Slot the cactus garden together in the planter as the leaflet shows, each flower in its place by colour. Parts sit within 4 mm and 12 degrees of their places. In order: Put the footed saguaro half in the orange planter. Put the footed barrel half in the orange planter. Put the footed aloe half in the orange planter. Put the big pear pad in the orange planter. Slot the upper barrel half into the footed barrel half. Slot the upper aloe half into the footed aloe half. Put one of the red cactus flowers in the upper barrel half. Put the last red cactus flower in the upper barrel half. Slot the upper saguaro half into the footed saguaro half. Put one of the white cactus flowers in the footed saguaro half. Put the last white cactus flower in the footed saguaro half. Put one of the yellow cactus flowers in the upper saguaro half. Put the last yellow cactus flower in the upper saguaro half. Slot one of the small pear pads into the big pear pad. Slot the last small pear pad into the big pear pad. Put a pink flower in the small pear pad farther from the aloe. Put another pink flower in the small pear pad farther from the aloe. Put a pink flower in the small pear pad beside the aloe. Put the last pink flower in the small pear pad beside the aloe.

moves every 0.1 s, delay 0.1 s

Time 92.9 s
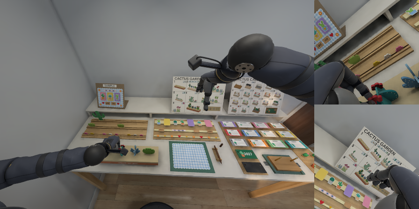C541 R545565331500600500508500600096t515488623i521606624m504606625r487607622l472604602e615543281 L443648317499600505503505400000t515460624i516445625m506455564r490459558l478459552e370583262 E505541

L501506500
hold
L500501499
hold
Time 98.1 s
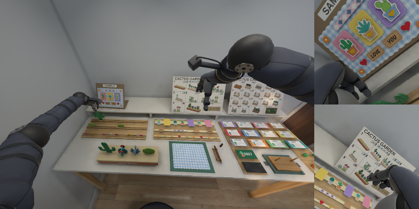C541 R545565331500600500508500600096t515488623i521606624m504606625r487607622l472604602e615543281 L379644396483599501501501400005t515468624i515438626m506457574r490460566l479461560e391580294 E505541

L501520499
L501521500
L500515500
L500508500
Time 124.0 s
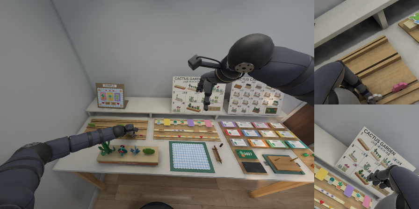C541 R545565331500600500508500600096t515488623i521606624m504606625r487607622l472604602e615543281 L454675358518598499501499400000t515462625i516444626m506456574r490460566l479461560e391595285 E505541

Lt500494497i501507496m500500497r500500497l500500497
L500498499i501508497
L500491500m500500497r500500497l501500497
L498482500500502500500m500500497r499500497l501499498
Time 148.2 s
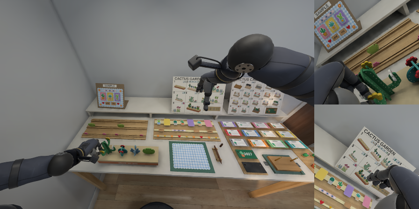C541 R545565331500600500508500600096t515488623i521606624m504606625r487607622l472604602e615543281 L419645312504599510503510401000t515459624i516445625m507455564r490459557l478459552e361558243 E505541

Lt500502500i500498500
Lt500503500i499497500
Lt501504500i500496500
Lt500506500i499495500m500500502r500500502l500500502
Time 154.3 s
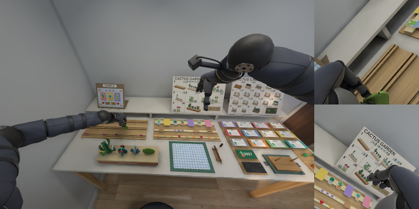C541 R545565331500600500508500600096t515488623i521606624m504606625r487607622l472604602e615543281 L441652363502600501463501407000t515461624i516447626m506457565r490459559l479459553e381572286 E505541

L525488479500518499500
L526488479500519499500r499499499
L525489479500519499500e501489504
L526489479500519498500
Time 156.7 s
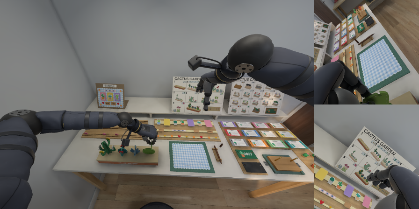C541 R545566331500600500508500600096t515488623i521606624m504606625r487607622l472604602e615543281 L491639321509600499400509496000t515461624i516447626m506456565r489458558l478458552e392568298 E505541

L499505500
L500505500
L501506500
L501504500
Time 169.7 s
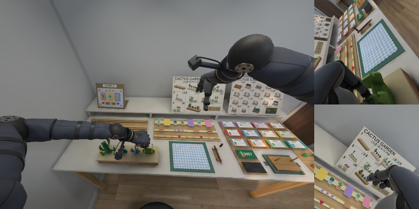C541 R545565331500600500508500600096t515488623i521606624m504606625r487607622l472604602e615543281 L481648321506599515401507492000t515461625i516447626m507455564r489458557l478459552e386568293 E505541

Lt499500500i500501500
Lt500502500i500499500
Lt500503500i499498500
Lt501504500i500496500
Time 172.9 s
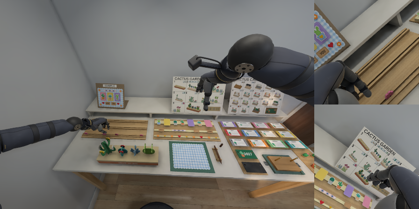C541 R545565331500600500508500600096t515488623i521606624m504606625r487607622l472604602e615543281 L411652353514599500474504404006t515469625i515438626m506457574r490459566l479461559e368563268 E505541

L466518515497482498500e505507509
L469522514497484499500e507509512
L474526511498489499500
L483526507499494500500
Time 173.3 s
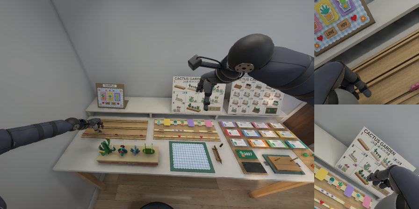C541 R545565331500600500508500600096t515488623i521606624m504606625r487607622l472604602e615543281 L397660359517599499498499400006t515469625i515438626m506457574r490459566l479461559e370566272 E505541

L492521504
L498513502
L499506500
L500501500
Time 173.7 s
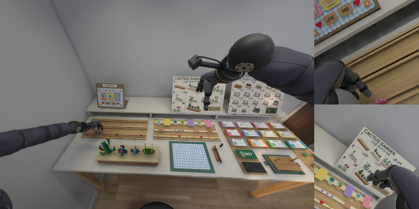C541 R545565331500600500508500600096t515488623i521606624m504606625r487607622l472604602e615543280 L394668361517599499502499400006t515469625i515438626m506457574r490459566l479461559e373570276 E505541

hold
hold
L500508500500500499500
L500516500500501499500
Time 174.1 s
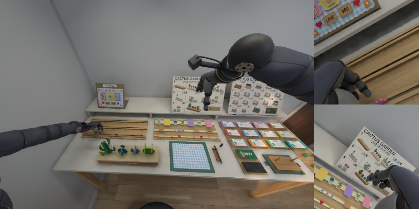C541 R545565331500600500508500600096t515488623i521606624m504606625r487607622l472604602e615543281 L394669361517598499502499400006t515469625i515438626m506457574r490459566l479461559e374572276 E505541

L500517499
L500513500
L500507500
L500502500
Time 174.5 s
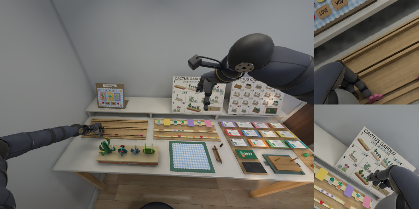C541 R545565331500600500508500600096t515488623i521606624m504606625r487607622l472604602e615543281 L394675361518598499501499400006t515469625i515438626m506457574r490459566l479461559e375575277 E505541

hold
hold
Lt500493500i501506500
hold
Li500503500
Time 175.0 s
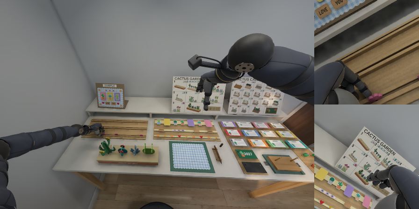C541 R545565331500600500508500600096t515488623i521606624m504606625r487607622l472604602e615543281 L394675361518598499501499400003t515466625i516440626m506457574r490459566l479461559e375576277 E505541

Lt501495498i501506498
Lt501492497i501510497m500500498r500500498l500500498
Lt501492497m500500497r500500497
L500497500l501500497
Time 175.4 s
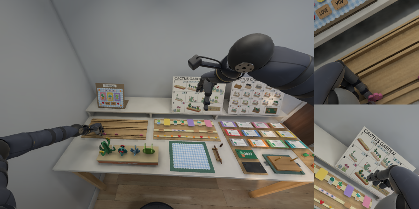C541 R545565331500600500508500600096t515488623i521606624m504606625r487607622l472604602e615543281 L394675361518598499501499400000t515462624i516444626m506457574r490459565l479461558e375576277 E505541

L500491499m500500497r500500497
L506485497500500499500m500500497r500500497l501499498
L516481494t500496499i501505498m500500497l500500498
L525480490500500500500t500497499i501504499m500500497r500499498l500499498e492491490
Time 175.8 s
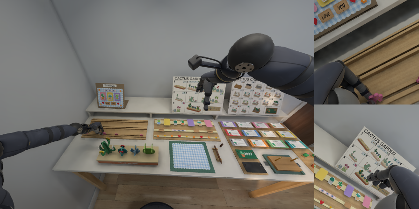C541 R545565331500600500508500600096t515488623i521606624m504606625r487607622l472604602e616543280 L396671360518598499501499400000t515460624i516446625m506457570r490460562l479460556e374573276 E505541

L533480487m500499498e490500481
L538480485501499501500i500503499
L542479485502499501500
L544479484502499500500t501495499i501504499
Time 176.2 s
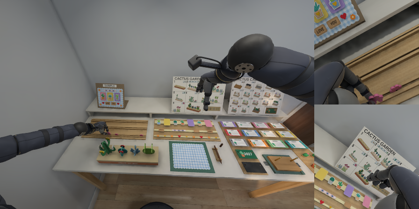C541 R545565331500600500508500600096t515488623i521606624m504606625r487607622l472604602e615543281 L411662354517599500501500400000t515461624i516445626m506456567r490459560l479460554e370572271 E505541

L545480483501499500500i501505498
L546481482501499500500t501494498i501506498m500500499r500499499
L547482482t501493498i501507498m500500498r500499498l500500499
L547483482501500500500e507505511
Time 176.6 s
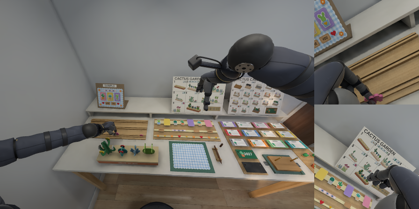C541 R545565331500600500508500600096t515488623i521606624m504606625r487607622l472604602e615543281 L430653347517599503503502400000t515460624i516446625m506456567r490458560l479460554e370573269 E505541

L546483483501500501500m500500498l500499499e509507514
L547483482501499501500i501507497r500500499l500499499e511509517
L547484481501499500500e515511520
L547484482t501494498i501506498
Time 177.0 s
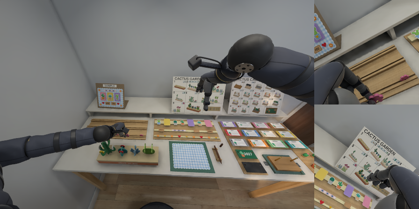C541 R545565331500600500508500600096t515488623i521606624m504606625r487607622l472604602e615543281 L450646339516599505504504400000t515460624i517446626m506455565r490458558l478459553e374576274 E505541

L547485482501500501500t501493498
L547486482501499501500i501507498
L548487482t501495498i501506498e534518529
L547489482501500500500i500506498e539516529
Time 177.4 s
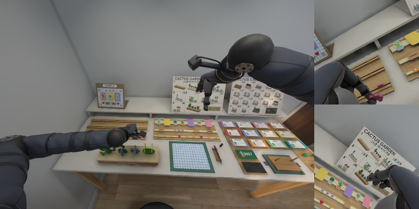C541 R545565331500600500508500600096t515488623i521606624m504606625r487607622l472604602e615543281 L471639331515599507505506400000t515460624i517445626m506456565r490458558l478459552e384583285 E505541

L542492484t501497499i500504499m500500501r500500501l501501501e537514525
L535496487501500500500m500500502r500500502e534513520
L522504491l501501502
L509510496m500501502
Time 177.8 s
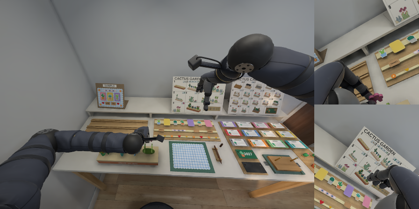C541 R545565331500600500508500600096t515488623i521606624m504606625r487607622l472604602e615543281 L487636325515598508505508400000t516461624i516445626m506456566r490458559l479460553e399589295 E505541

L502508499
hold
hold
hold
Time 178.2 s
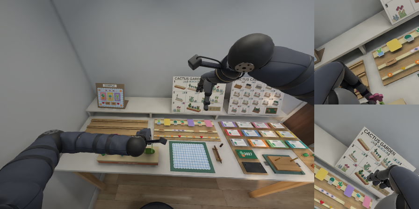C541 R545565331500600500508500600096t515488623i521606624m504606625r487607622l472604602e616543281 L489639324515598508505507400000t516461624i516445626m506457568r490458560l479460554e402592296 E505541

L499503499501502498500
L498507499503504497500
L498507499503504498500
L498505499501502499500
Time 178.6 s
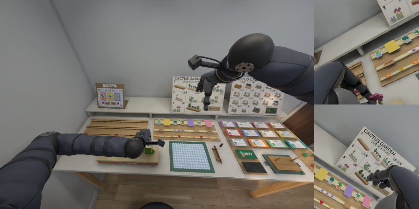C541 R545565331500600500508500600096t515488623i521606624m504606625r487607622l472604602e615543281 L488641324518598510502510401000t516461624i516445626m506457568r490458560l479460554e399592294 E505541

L500505500
L501506500
hold
hold
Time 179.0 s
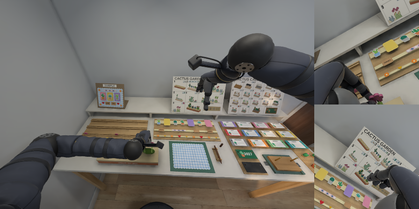C541 R545565331500600500508500600096t515488623i521606624m504606625r487607622l472604602e615543281 L488643324519598510501510401000t516461624i516445626m506457568r490458560l479460554e398593293 E505541

L499500500
hold
L500501500
L500505500
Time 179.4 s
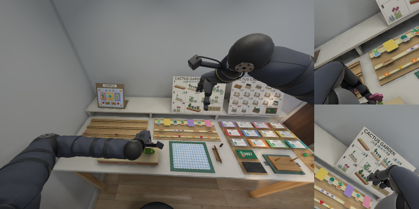C541 R545565331500600500508500600096t515488623i521606624m504606625r487607622l472604602e615543281 L488643324519598510501510401000t516461624i516445626m506457568r490458560l479460554e398593293 E505541

L500509500
L500508500
L500506499
hold
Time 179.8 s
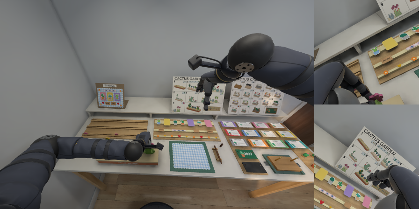C541 R545565331500600500508500600096t515488623i521606624m504606625r487607622l472604602e615543281 L488646324519598510501510401000t516461624i516445626m506457568r490458560l479460554e398594292 E505541

L500501500
hold
hold
hold
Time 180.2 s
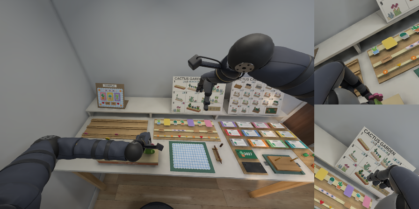C541 R545565331500600500508500600096t515488623i521606624m504606625r487607622l472604602e615543281 L488647324519598510501510401000t516461624i516445626m506457568r490458560l479460554e398595292 E505541

hold
Lt500496499r500501500
Lt500498499i500502499
Lt500501500i500499500r500499500
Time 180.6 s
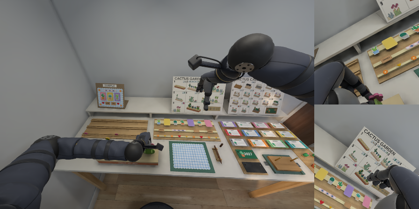C541 R545565331500600500508500600096t515488623i521606624m504606625r487607622l472604602e615543281 L488647324519598510501510401000t516461624i516445626m506457568r490458560l479460554e398595292 E505541

Lt500502500i500498500r500499500
Lt500503500i499497500
Lt500504500i499496500
Lt500505500i499494500m500500502r500501501l500500502
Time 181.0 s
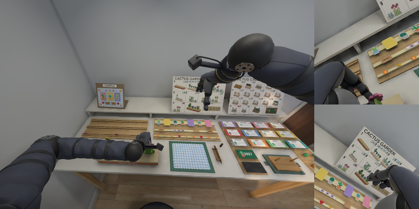C541 R545565331500600500508500600096t515488623i521606624m504606625r487607622l472604602e615543281 L488647324519598510501510401000t515463624i516443626m506456568r490458560l479460554e398595292 E505541

Lr500502503
Lm500500502r500502503
Li500499500m500500502r500501503l500500502
Lm500500502
